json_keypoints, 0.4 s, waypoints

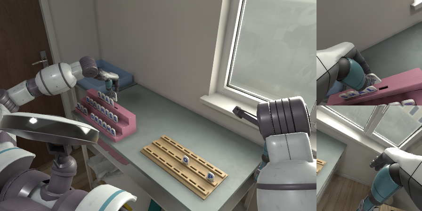R 379 -580 1248, 1 0 -100, 87 -50 1, 119, tips 21 -14 152, 30 130 154, 6 130 155. L 832 265 1044, 10 -2 -99, -98 15 -10, 0, tips 22 -49 153, 25 -69 155, 9 -56 79. Camera -183 -473 1738, 77 34 -53, 41 -91 1
{"right": {"points": [377.9, -579.5, 1367.6, 318.6, -544.9, 1247.1, 439.1, -614.1, 1248.2], "thumb": [21.4, -13.6, 151.9], "index": [29.9, 129.6, 153.6], "middle": [5.8, 130.3, 154.5]}, "left": {"points": [819.5, 267.4, 1163.8, 821.8, 267.0, 1043.4, 841.5, 264.0, 1045.5], "thumb": [21.8, -48.8, 153.1], "index": [25.2, -69.0, 154.7], "middle": [8.9, -56.1, 78.6]}}

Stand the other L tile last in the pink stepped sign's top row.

{"right": {"points": [378.1, -579.5, 1367.5, 318.8, -544.9, 1247.0, 439.3, -614.2, 1248.0], "thumb": [21.2, -13.5, 151.9], "index": [30.0, 129.5, 153.6], "middle": [5.7, 130.2, 154.5]}, "left": {"points": [819.6, 265.8, 1114.4, 822.3, 266.2, 994.0, 842.2, 263.3, 996.1], "thumb": [24.5, -65.9, 147.1], "index": [27.5, -52.2, 147.8], "middle": [8.9, -56.1, 78.4]}}
